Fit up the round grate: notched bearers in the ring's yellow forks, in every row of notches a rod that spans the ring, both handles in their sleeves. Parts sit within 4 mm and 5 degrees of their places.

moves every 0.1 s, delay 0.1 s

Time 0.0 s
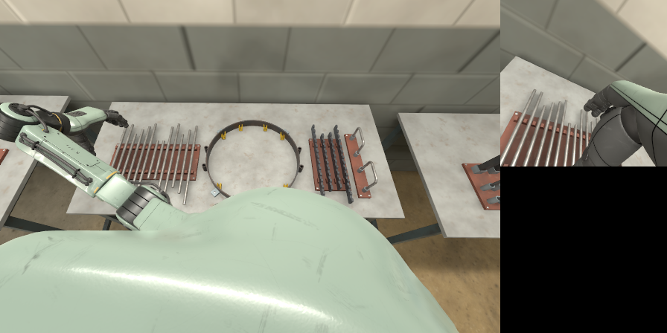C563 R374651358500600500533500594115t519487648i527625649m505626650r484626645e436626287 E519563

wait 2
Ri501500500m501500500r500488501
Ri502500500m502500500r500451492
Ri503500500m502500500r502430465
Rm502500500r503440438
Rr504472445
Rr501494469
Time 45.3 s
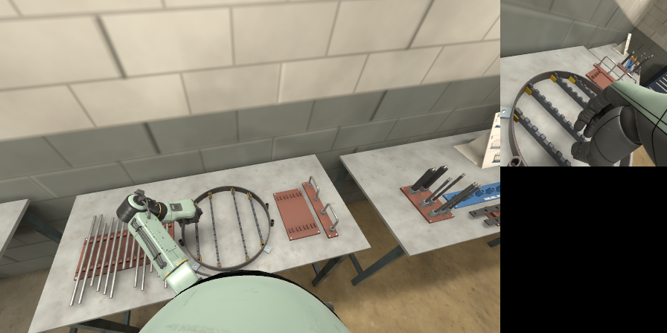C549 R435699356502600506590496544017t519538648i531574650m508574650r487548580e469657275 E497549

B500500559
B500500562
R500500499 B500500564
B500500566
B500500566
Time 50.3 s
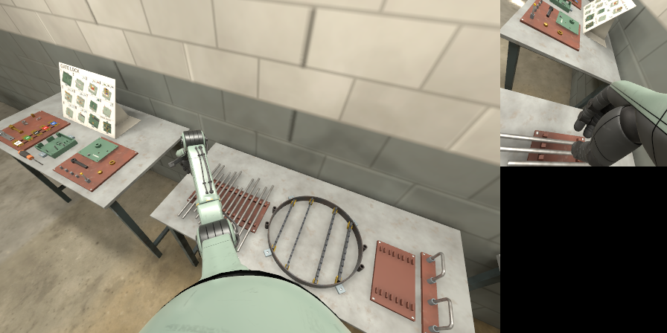C549 R433682405510599493435512575015t519539648i531574650m508573650r487548580e477640309 E497549

R499494516498483500500
R499494516498482500500
R500493517498483500500
R499493519499488501500
R499493519500492501500
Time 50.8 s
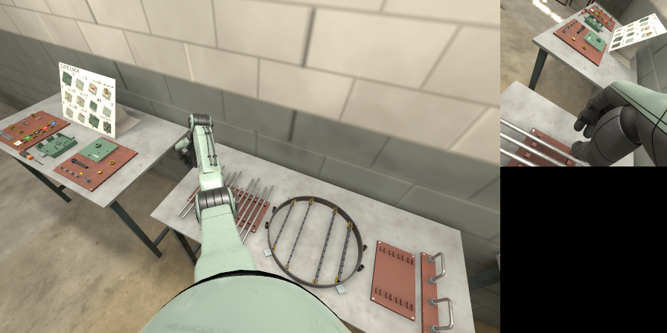C549 R433679415513599492414515549015t519539648i531574650m508573650r487548580e476623324 E497549

R500495512500496500500
hold
hold
hold
hold
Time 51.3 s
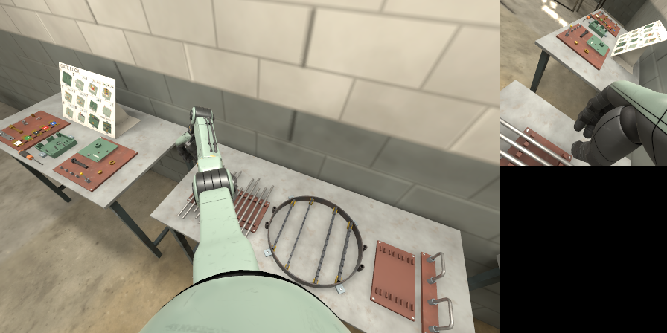C549 R433677419513599493412515545015t519539648i531574650m508573650r487548580e476612331 E497549

R500501500
R500505500e500505500
R500511500e500511500
R500516500e500517500
R500520500e500519500
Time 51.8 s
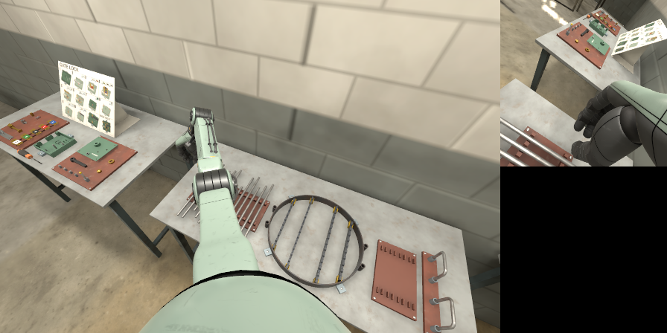C549 R433677419513599493412515545015t519539648i531574650m508573650r487548580e476612331 E497549

R500525500e500519500
R500523500e500518501
R500519500e500519500
R500518500e500520500
R500520500e500520500
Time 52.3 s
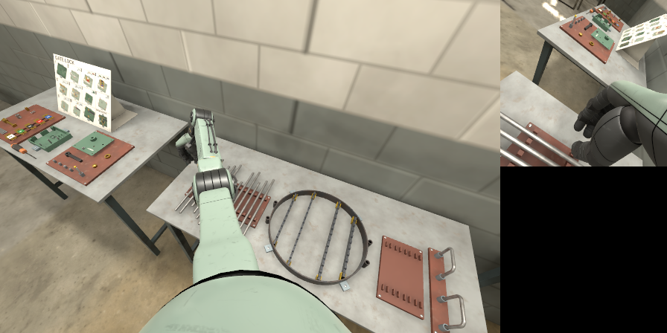C549 R433679419513599493412515545015t519539648i531574650m508573650r487548580e476611331 E497549

R500520500e500520500
R500519500e500520500
R500519500e500519500
R500518500e500519500
R500518500e500520500
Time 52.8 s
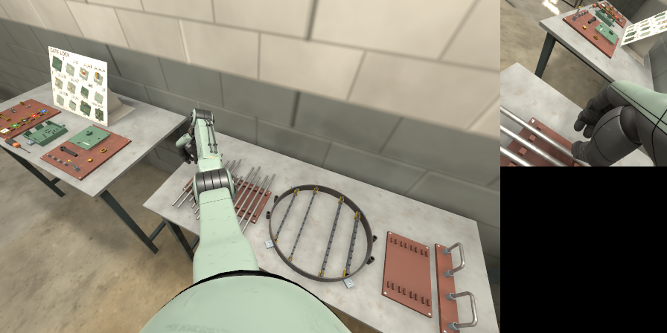C549 R433679419513599493412515545015t519539648i531574650m508573650r487548580e476611331 E497549

R500519500e500520500
R500520500e500520500
R500520500e500520500
R500520500e500520500
R500519500e500520500
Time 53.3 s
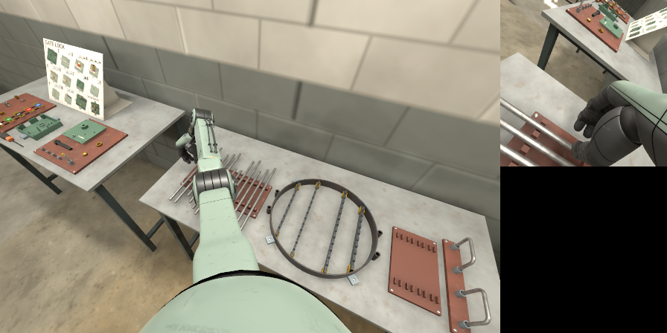C549 R433679419513599493412515545015t519539648i531574650m508573650r487548580e476611331 E497549

R500517500e500521500
R500513500e500521500
R500508500e500514500
R500503500
hold
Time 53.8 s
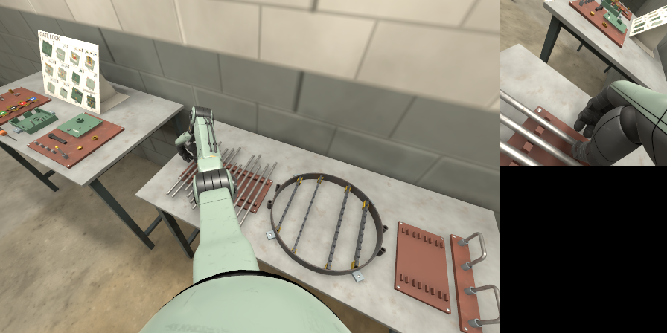C549 R433677419513599493412515545015t519539648i531574650m508573650r487548580e476612331 E497549

hold
hold
R500509498500499500500
R500516497
R500516498
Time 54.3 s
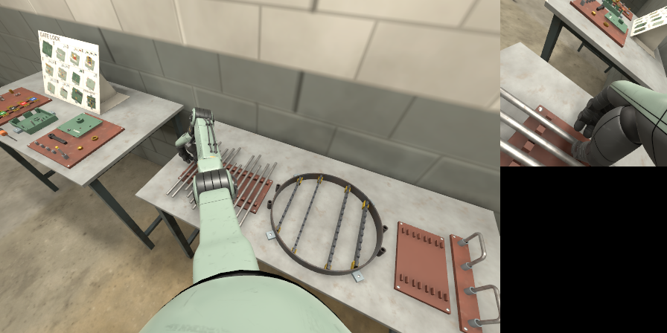C549 R433679419513599493412515544015t519539648i531574650m508573650r487548580e476613331 E497549

R500512500t500501500i500497500m500499500
R501507500t500504500i500494500m500496500
R501505500t500499500m500495500
Ri500494499m500495500
R500501500t500499500i500498499m499500500
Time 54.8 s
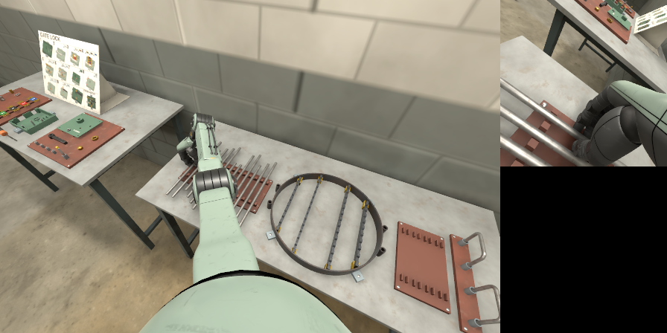C549 R433684419513599493412515544009t519541648i531569650m508570650r487548580e476612331 E497549

Rt501510497i499495498m500498498r500500498
Rt502519494i498492497m499494496r500500496
Rt503525491i498488496m499489495
R500499500r500500496
R500496500t503522492i498487495r500500497
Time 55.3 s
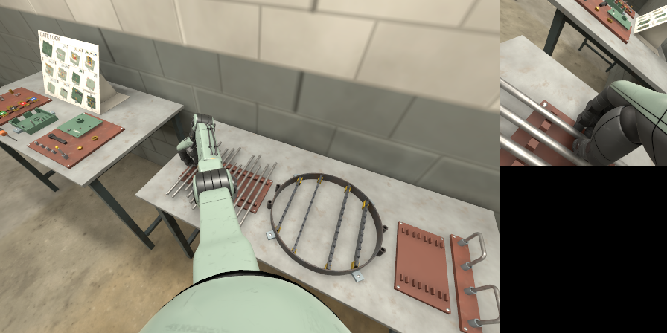C549 R433684419513599493412515544006t519543648i531568650m507569649r487548576e476612331 E497549

R501490499i497488495m500490495r500500497
R505481498r500501497
R510475496r500501497
R520477493500503500500
R528483489500505500500r500501497
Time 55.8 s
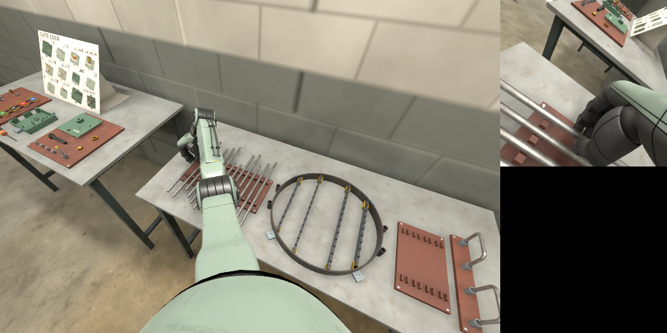C549 R436676417513599494412515545006t519543648i530568650m508568649r487549571e477617329 E497549

R533488487500506500500
R538491486500510500500
R542495485500513500500r500501498
R545498483500515500500
R547498483501516500500
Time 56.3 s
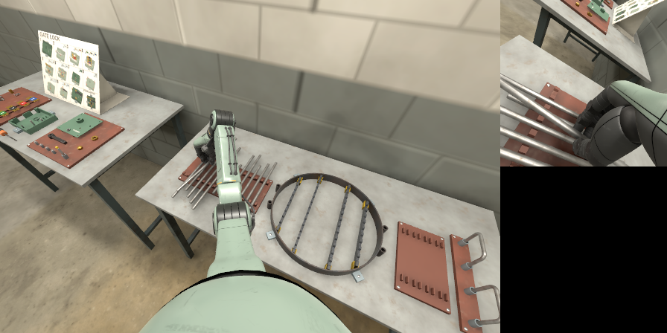C549 R457671409511599493422513561006t519543648i530568650m508568649r486551568e487633319 E497549

R548499482501517500500
R549500482500517500500
R549500482500517500500
R549499483500517500500
R549499482500517500500
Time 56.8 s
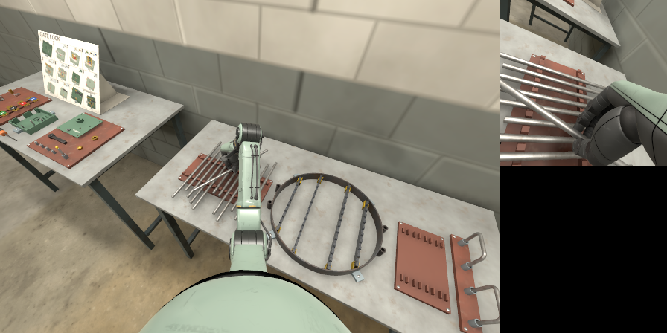C549 R483671399508599492445511583006t519543648i530568650m508568649r486551567e498646305 E497549

R549500482501517500500
R548500482501517500500
R548499482500517500500
R549499483500517499500
R549500483501517499500
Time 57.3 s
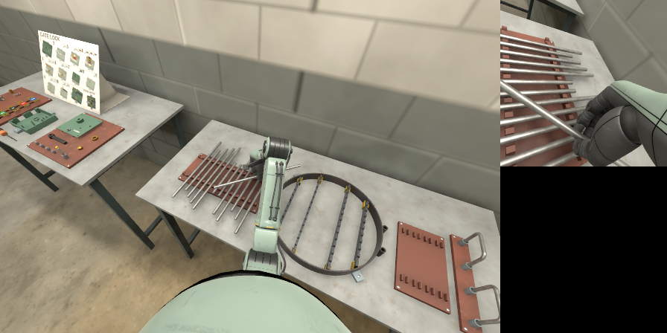C549 R510671389504600492475509596006t519543648i530568650m508568649r486551567e506653294 E497549

R549500482501517500500
R548499481501517500500
R548499482501516500500
R548499482500516500500
R548499482500517500500
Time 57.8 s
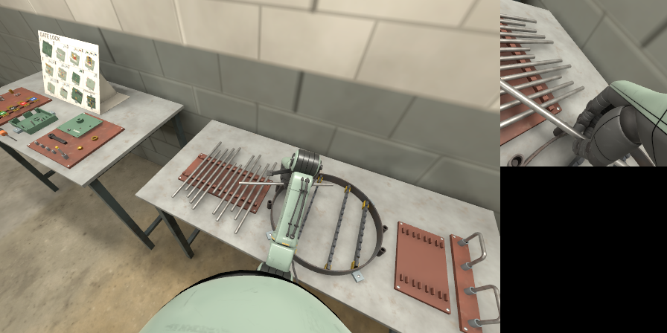C549 R537671379500600493507507600006t519543648i530568650m508568649r486551567e513657285 E497549

R548499482501517499500
R548500482501517499500
R547501482501516500500
R546504483500513500500
R543507484500509499500
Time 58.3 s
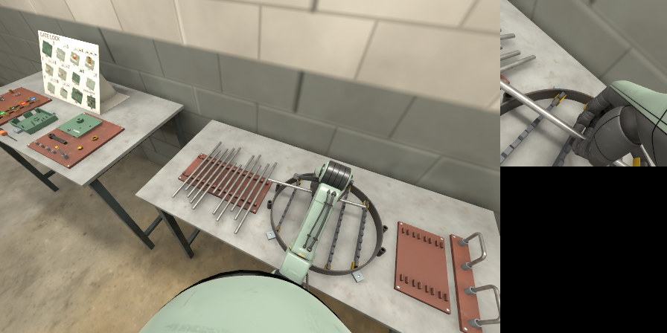C549 R564672369497600495538505592006t519543648i530568650m508568649r486551567e519658280 E497549

R532509488500505499500
R518510493500502499500
R508507497500501499500
hold
hold
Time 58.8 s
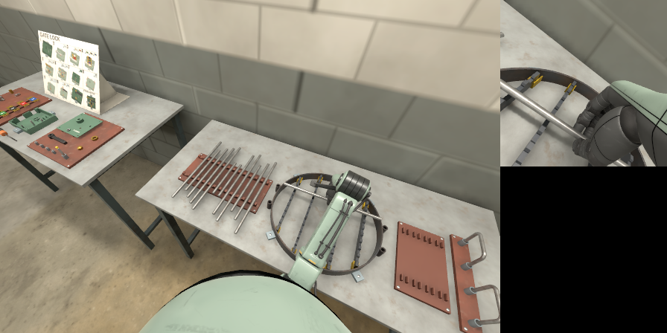C549 R577677365497600495545505589006t519543648i530568650m508568649r486551567e523658277 E497549

hold
hold
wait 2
R499498500
hold
hold
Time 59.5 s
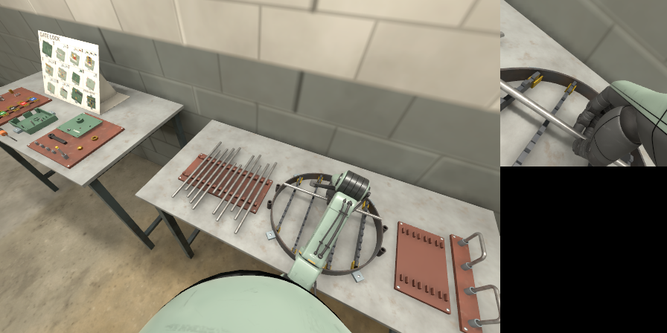C549 R576677365498600495545505589006t519543648i530568650m508568649r486551567e523658277 E497549

R499500500501501501500
R499501499
R500503498
R500505499500501500500
R500507500
R500508500
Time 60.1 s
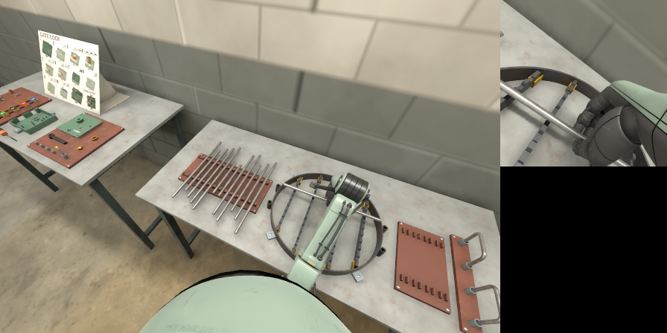C549 R576678364497600496546505589006t519543648i530568650m508568649r486551567e522658276 E497549

R500507500
R500505500
R499503499
hold
R500499500
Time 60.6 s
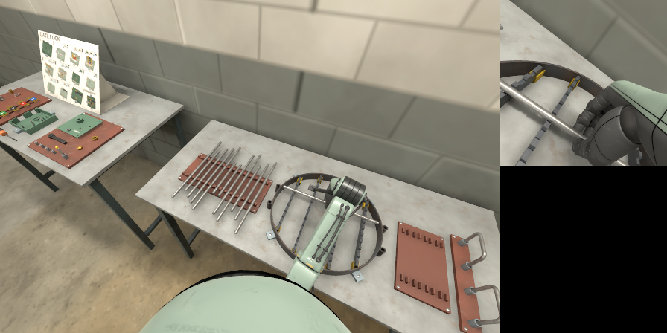C549 R576682364497600496546505589006t519543648i530568650m508568649r486551567e521659275 E497549

hold
Rt502517494i499491497m499492496
Rt501506498i500497499m500497499
R500498500t500499500i500501500m500501500
hold
R500497500i499501500m500501500
R500491500t500500499
R498484500t500499500i500501500m500501500
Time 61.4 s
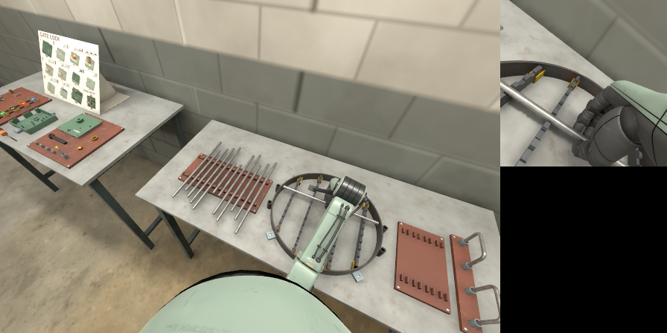C549 R576682364497600496546505589010t519541648i531570650m508570650r486551567e522659275 E497549

R487478504500499500500r500500501
R474476509499497500500i500503500m500502500r500498506
R462481514499492500500m500502500
R455489518499488500500r500499506
R453494519499485500500r500499507
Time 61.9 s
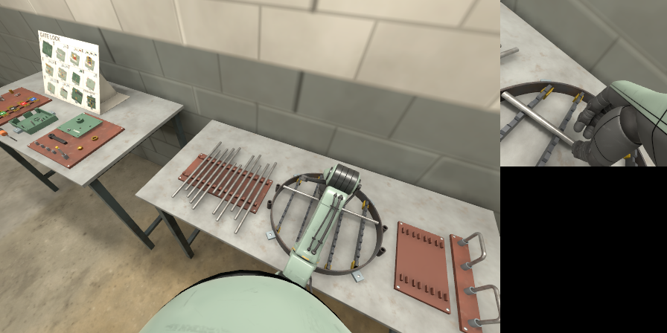C549 R566671368498600496541505591013t519540648i530572650m508572649r487549572e520658279 E497549

R452496518499483500500t501499501i501500500
R452498518499482500500
R451500518499482500500r500500502
R451500518499482500500
R452500518499482501500
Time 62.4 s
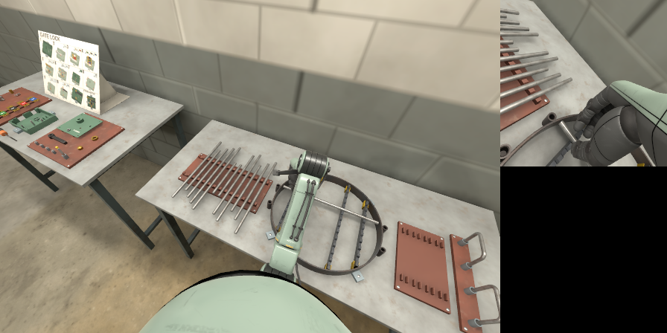C549 R539669378501600493510507599015t520539649i531573650m508573650r487548579e514657285 E497549

R452500519499483501500
R451500519499483500500
R451500518499482500500
R452500518499482500500
R452500518499483500500
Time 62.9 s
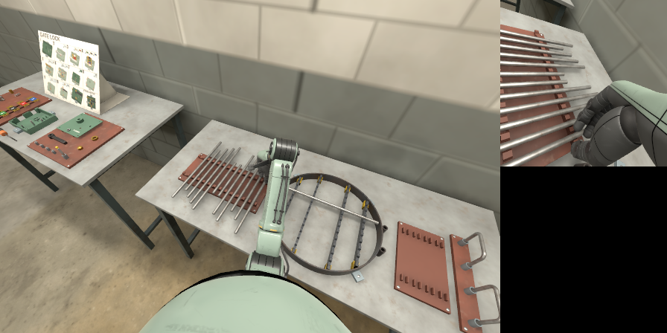C549 R512669389504600491476510596015t520539649i531573650m508573650r487548580e508653293 E497549

R451500518499483501500
R452500518500482501500
R452500518500482500500
R452499518499483500500
R452499519499483500500
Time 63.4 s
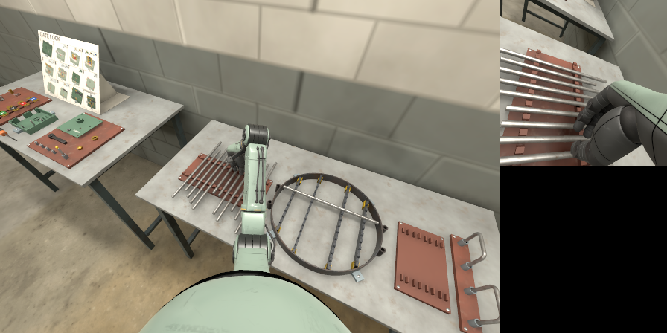C549 R484669399508599491444512582015t520539649i531573650m508573650r487548580e499646304 E497549

R452500519500483500500
R452501518500482500500
R452502518499482500500
R453503518500484501500
R456507516500487501500
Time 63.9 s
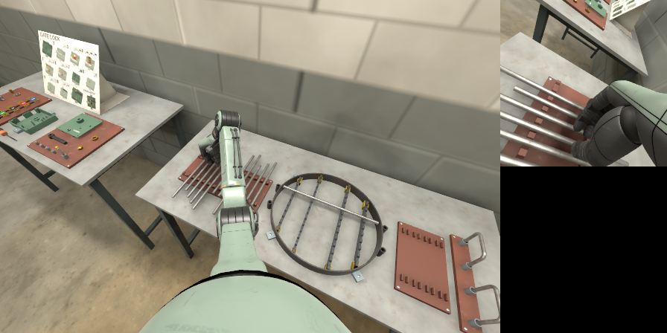C549 R457670409513599492420515558015t520539649i531573650m508573650r487548580e488633319 E497549

R461510515500491500500
R472513511501495500500
R485516507501498501500
R494512503
R500504502501500501500
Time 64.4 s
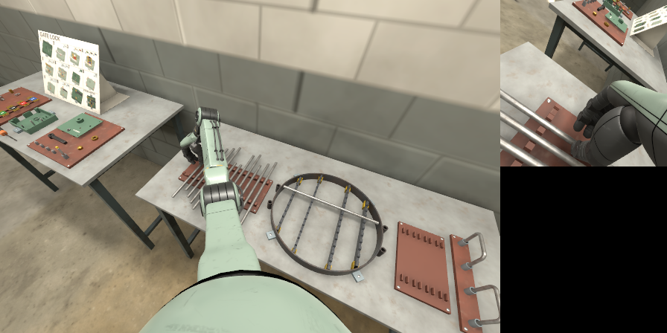C549 R439676415514599493412516545015t520539649i531573650m508573650r487548580e479620327 E497549

hold
R501500500
hold
R501506500
R503512499
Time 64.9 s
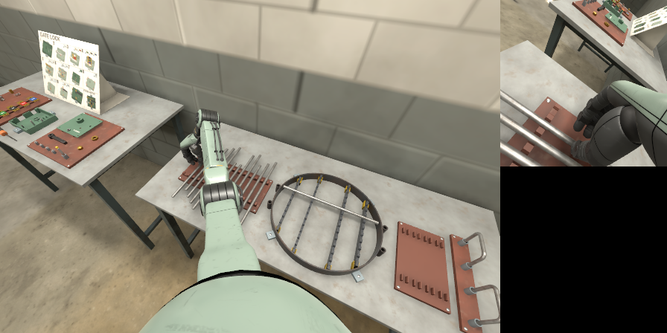C549 R438677416513599493412515545015t520539649i531573650m508573650r487548580e479621327 E497549

R503513499
R501511500t500502500i500498500
R500507500t500505500i500494500m500496501
R500504499t500501500m500496500
R500503499i500494500m500495500
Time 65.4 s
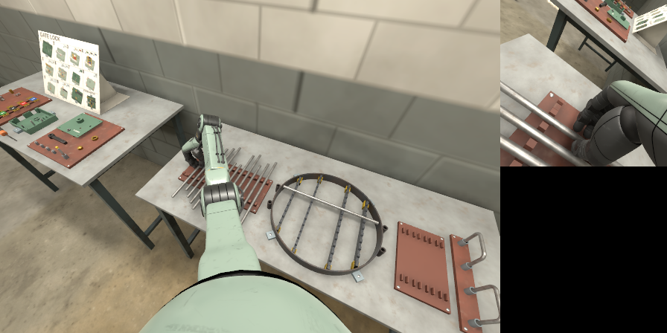C549 R439683416513599493412515545011t520541649i531571650m508572650r487548580e480621327 E497549

R500502500500499500500i499498499m500494499
Rt500503499i499496499m500499499
Rt501513496i498493497m499496497r500500498
Rt502523492i498488496m499493496r500500496
Rt503527490i497486495m499489495
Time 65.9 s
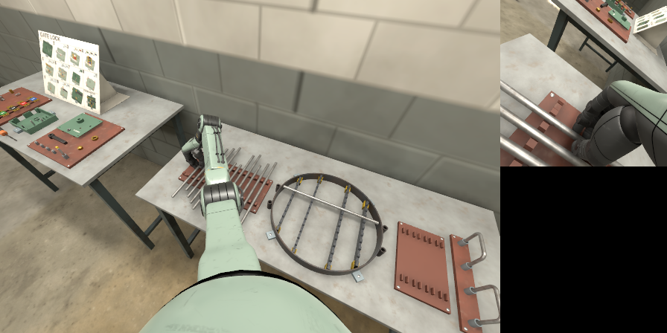C549 R439683416513599494411515544008t520541649i531568651m508568649r487548579e480621327 E497549

R500498500r500500496
R501493499i497486494r500500497
R504484497r500500497
R510474494500501500500t503524491r500501497
R519474489500503500500
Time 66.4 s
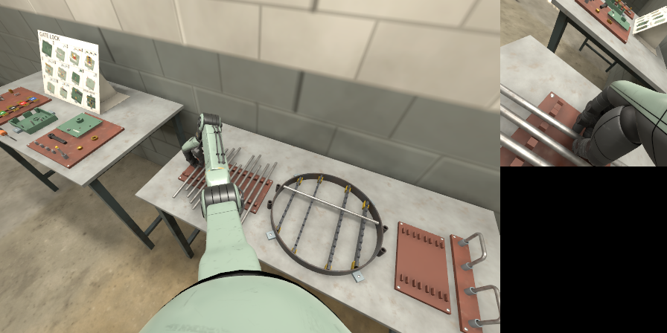C549 R440680415513599494411515544006t519543648i531567650m508568649r487548574e480622325 E497549

R527481484500505500500r500501497
R531488480500508500500
R535492479500511500500i497487495r500501497
R538495477500514500500
R541497475500517500500
